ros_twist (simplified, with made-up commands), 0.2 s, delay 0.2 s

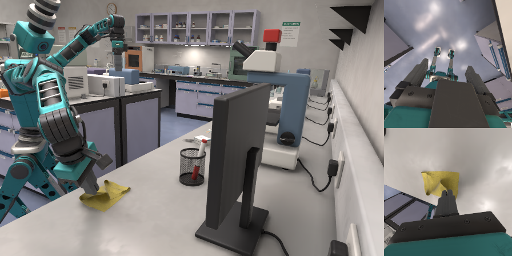R 311 -692 53, 22 36 -90, -45 -79 -43, 1. L 410 -11 316, 0 0 -100, 0 -100 0, 94. Camera 363 -1320 388, 31 91 -27, 95 -30 5

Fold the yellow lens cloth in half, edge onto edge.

right_twist: {linear: {x: 0.025, y: -0.024, z: -0.055}, angular: {x: -0.44, y: 0.17, z: 0.55}}
right_gripper: {position: 0.000}
left_twist: {linear: {x: 0.000, y: 0.000, z: 0.000}, angular: {x: 0.00, y: 0.00, z: 0.00}}
left_gripper: {position: 0.094}
